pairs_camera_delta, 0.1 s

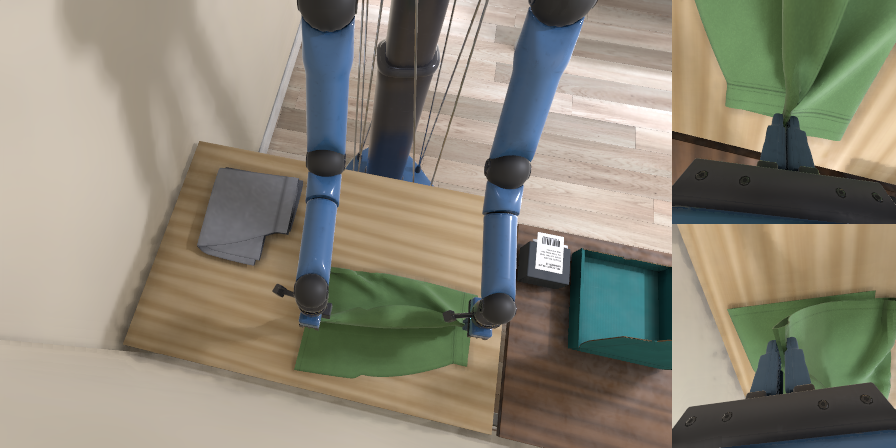R -59 251 1123, -2 47 88, 19 -87 46, 10. L 365 278 1161, 0 40 92, 17 -90 39, 6. Base. Camera 1280, -2 -33 -94

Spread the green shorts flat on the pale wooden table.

R: position x=+0 y=-2 z=-1 rotation rx=-0.1 ry=+0.0 rz=+0.0 grip=-4 | L: position x=+0 y=-1 z=+0 rotation rx=-0.1 ry=+0.0 rz=+0.0 grip=-2 | base forward=+0 left=+0 turn_left=+0.0
